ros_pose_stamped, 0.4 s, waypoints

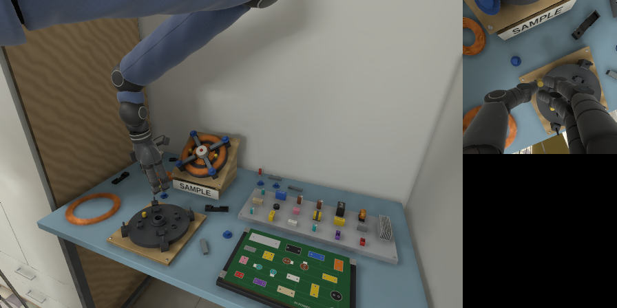R 582 -91 98, 13 -8 -99, -31 -95 4, 1, tips 0 -13 176, 15 13 178, -15 7 177. Base. Camera 87 -697 583, 76 48 -44, 54 -84 1
pose: {position: {x: 0.5825, y: -0.0911, z: 0.0982}, orientation: {x: 0.985, y: -0.156, z: 0.069, w: 0.029}}
gripper: {position: 0.0006}
thumb: {thumb_x: 0.0000, thumb_y: -0.0131, thumb_z: 0.1761}
index: {index_x: 0.0152, index_y: 0.0131, index_z: 0.1783}
middle: {middle_x: -0.0152, middle_y: 0.0068, middle_z: 0.1766}
base: {forward: 0.0000, left: 0.0000, turn_left: 0.000}

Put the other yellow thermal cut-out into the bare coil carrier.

pose: {position: {x: 0.5405, y: -0.1767, z: 0.0939}, orientation: {x: 0.995, y: 0.036, z: 0.093, w: 0.022}}
gripper: {position: 0.0000}
thumb: {thumb_x: 0.0000, thumb_y: -0.0087, thumb_z: 0.1748}
index: {index_x: 0.0152, index_y: 0.0064, index_z: 0.1755}
middle: {middle_x: -0.0152, middle_y: 0.0067, middle_z: 0.1767}
base: {forward: -0.0001, left: 0.0002, turn_left: 0.000}
